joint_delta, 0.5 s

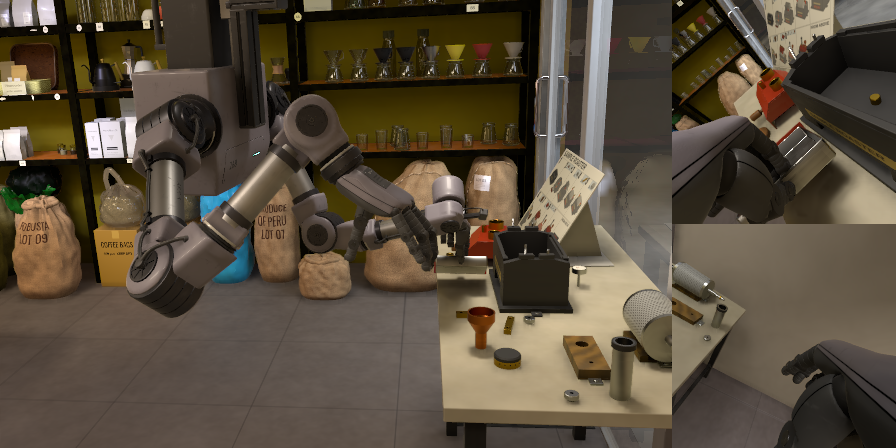R joints 26 51 125 51 -102 27, 490 -410 347, 0 0 -100, 100 1 0, 96, tips 15 -12 123, 26 105 124, 5 106 125, -16 106 122, -40 102 103. L joints 23 -9 83 -47 -102 80, 513 309 96, 0 0 -100, -3 -100 0, 0, tips 16 -45 121, 21 -57 125, 5 -55 124, -12 -43 56, -28 -40 51. Torso joints 478. Base. Camera 696 -1315 662, -29 92 -27, 96 29 -5

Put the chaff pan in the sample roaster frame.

Rt500500500i500500500r500500500 L482505450513550547500t503475486i498524487m500520487r500500500l500500500 B500500500
